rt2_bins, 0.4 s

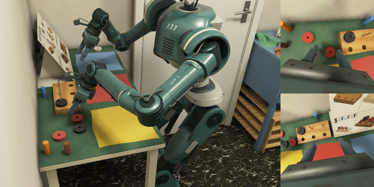R 450 -241 965, 49 0 -87, 0 -100 0, 75. L 526 51 876, 47 -18 -86, -34 -94 1, 61. Base. Camera 572 1035 1583, -27 -79 -55, -95 30 4

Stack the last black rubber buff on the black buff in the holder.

0 128 128 128 128 128 128 81 120 158 104 128 128 128 114 128 128 128
